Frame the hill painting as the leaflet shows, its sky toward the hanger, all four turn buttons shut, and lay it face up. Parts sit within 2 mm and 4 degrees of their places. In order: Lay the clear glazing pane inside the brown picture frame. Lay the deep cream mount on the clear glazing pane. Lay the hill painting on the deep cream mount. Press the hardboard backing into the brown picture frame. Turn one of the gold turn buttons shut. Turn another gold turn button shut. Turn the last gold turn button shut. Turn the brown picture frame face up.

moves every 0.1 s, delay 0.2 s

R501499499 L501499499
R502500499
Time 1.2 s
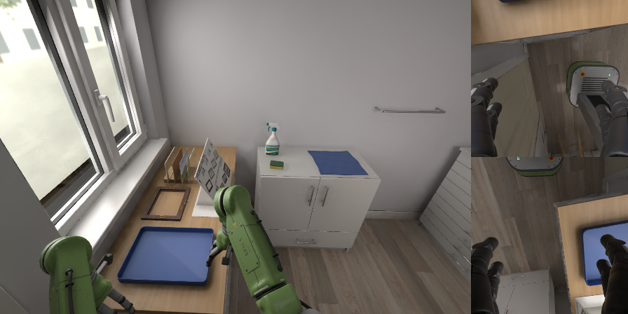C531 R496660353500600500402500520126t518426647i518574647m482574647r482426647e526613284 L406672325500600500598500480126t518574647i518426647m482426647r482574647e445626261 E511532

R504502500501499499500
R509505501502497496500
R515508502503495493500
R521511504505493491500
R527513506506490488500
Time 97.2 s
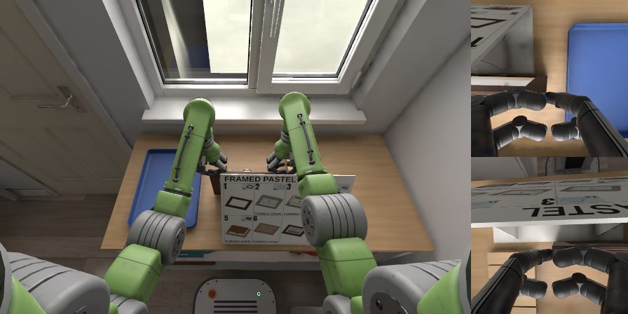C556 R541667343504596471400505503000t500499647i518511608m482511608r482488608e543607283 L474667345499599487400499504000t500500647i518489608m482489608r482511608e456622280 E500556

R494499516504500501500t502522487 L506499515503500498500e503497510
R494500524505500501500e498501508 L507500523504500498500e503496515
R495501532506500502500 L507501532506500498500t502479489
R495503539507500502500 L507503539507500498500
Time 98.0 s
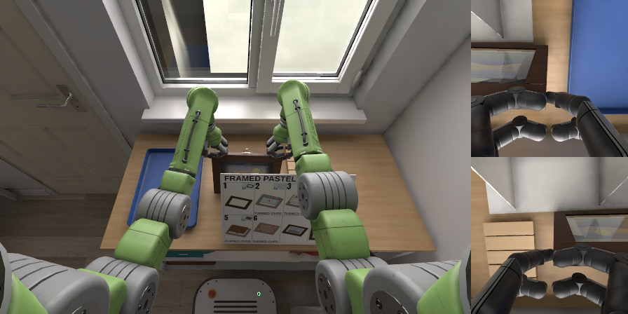C556 R542669364504598482400505504000t500500646i518511608m482511608r482488608e543606296 L475669366500600498400500504000t500500647i518489608m482489608r482511608e458620292 E500556

R494525539513500500500 L507525539512501498500
R494529537514499500500t501521487 L507529537513501498500
R494533533514499501500 L507534533513500498500
R494537529514499501500 L507537529513500498500t501478487
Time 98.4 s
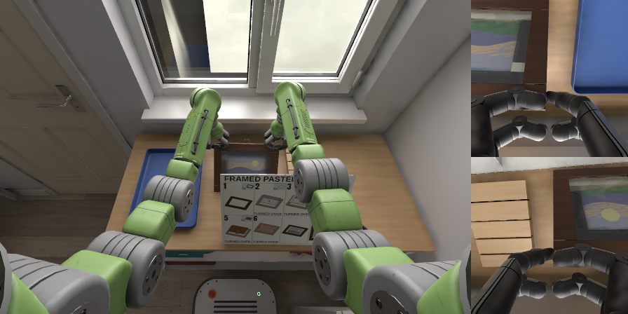C556 R543681383505600498400505504000t501501647i518511608m482511608r482488608e543610307 L476681386500599513400499504000t501500647i518489608m482489608r482511608e459620302 E500556

R494541523514500501500e498505504 L507540523513500498500e503499506
R494541518513500501500 L507540517513501498500
R494537511512499501500t501520488 L507536510512501499500
R493530506512499500500 L506530505511500499500
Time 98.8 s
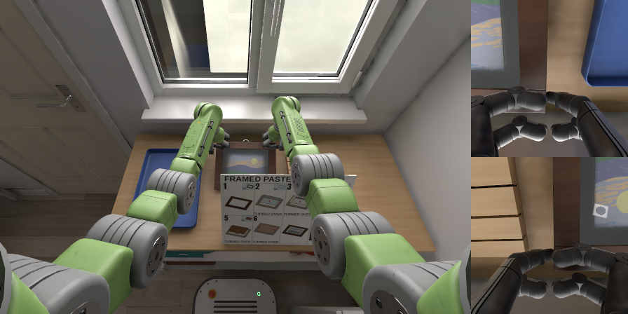C556 R543696393505599513400505505000t500501646i518511608m482511608r482488608e543611310 L476697396501597525400500504000t500500647i518489608m482489608r482511608e460620305 E500556

R493522502510500500500 L506521502509500498500
R493515499508500501500t502520489 L506513500507501498500t502479487
R493508499t502519490 L506506499506501499500
R494504499503500501500 L506503499504500499500e502497500
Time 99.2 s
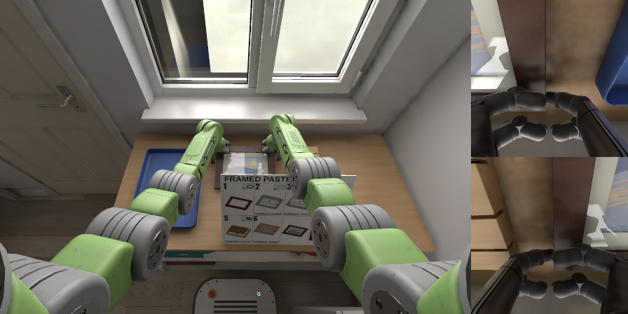C556 R544709396506597525400505505000t500501646i518511608m482511608r482488608e543615310 L476709399501593537400500504000t500500647i518489608m482489608r482511608e460621305 E500556

Rt502520488 Lt502479487
hold
R493499499
Lt502480488
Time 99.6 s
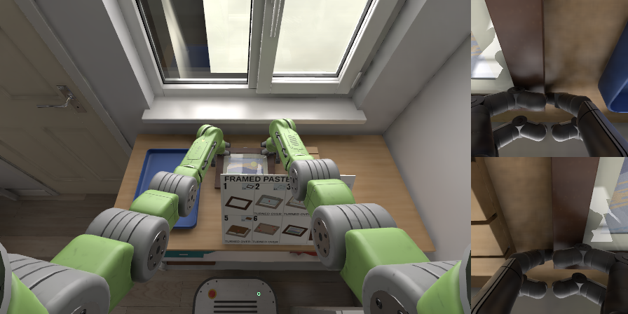C556 R544711397506596528400505506000t500501647i518511608m482511608r482488608e543616310 L476711399501591540400500504000t500499646i518489608m482489608r482511608e460622305 E500556

Rt501519489
R494498498 L506498498
R498497498 L502497499t502480489
R502496498 L497496499
R504495498 L496495499t502482489
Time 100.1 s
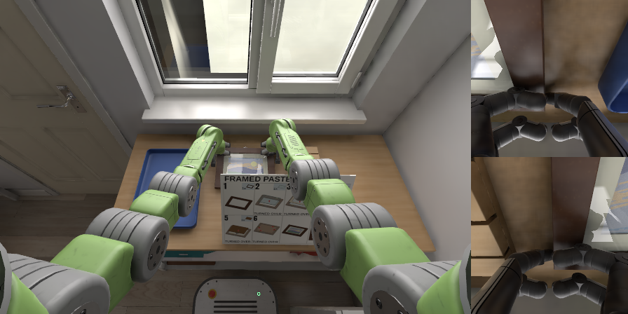C556 R544711397506596528400504506000t500501646i518511608m482511608r482488608e543617309 L476711399501591540400500504000t500499646i518489608m482489608r482511608e460623304 E500556

R503493498 L496493498t502485491
R503491498t501513492 L496490498t501487491
R503487498t501510494e502505495 L496487498t501490493
R504481496499500500500t500504497e502505494 L496481498499500500500t500491494
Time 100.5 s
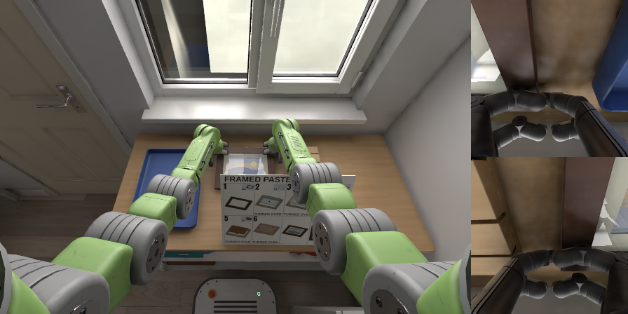C556 R546710396505596528400504506000t501511642i518511608m482511608r482488608e545618307 L473710399502591540400500505000t501490642i518489608m482489608r482511608e458624302 E500556

R504474495497500500500t501503498e502501496 L495474496496500500500t500494496e497500498
R506464489494500500500t501500499e503500494 L493463490494500500500t499504502
R508457481492500500500t499490506e504502490 L489457483492500500500t499511507e494506491
R510450476492500501500t499486508 L488451478492500500500t499514508
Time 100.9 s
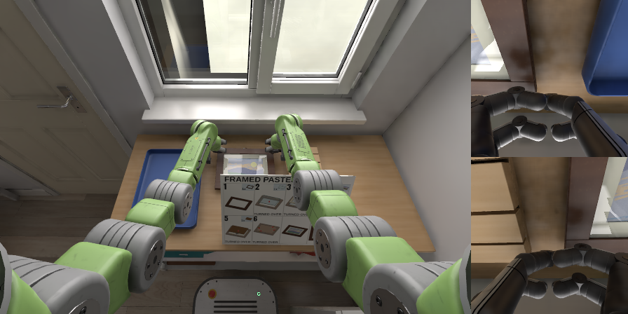C556 R548704396505596527400504505000t501516638i518511608m482511608r482488608e545620305 L472704399502592539400500505000t502482636i518489608m482489608r482511608e457626300 E500556

R510452473492500501500t499487507 L487452474492500500500t499512506
R508459477493500500500 L489459477493500500500
R506469482494500500500 L492469482494500500500t500504502
R504483490496500500500 L495483491
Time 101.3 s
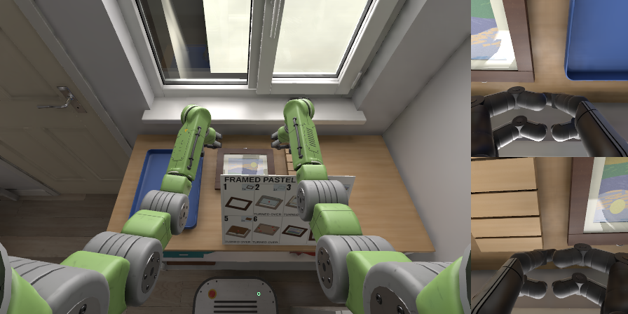C556 R552684386504599516400503505000t501502646i518511608m482511608r482488608e547622298 L467684389502596529400501505000t500498645i518489608m482489608r482511608e454629294 E500556

hold
hold
L500499499
hold
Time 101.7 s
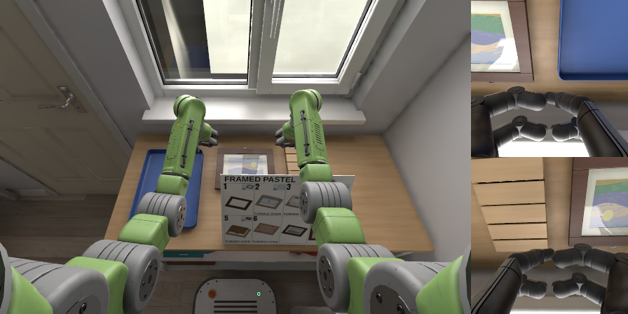C556 R553678383504599512400504505000t500500647i518511608m482511608r482488608e548621298 L465678386502597525400501505000t500500647i518489608m482489608r482511608e454628295 E500556

hold
R499498497 L500498497
R499498497
L500499498
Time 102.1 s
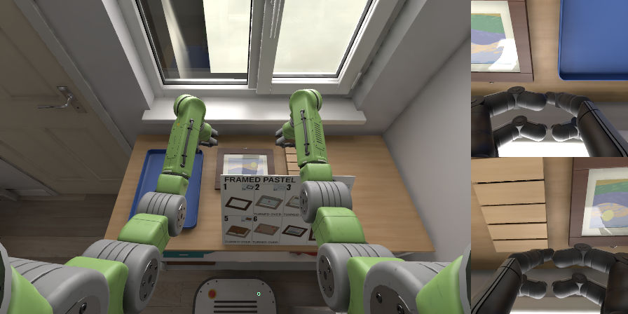C556 R553678383504599512400504505000t500500647i518511608m482511608r482488608e548621298 L465678386502597524400501505000t500500647i518489608m482489608r482511608e454628294 E500556

hold
hold
hold
hold
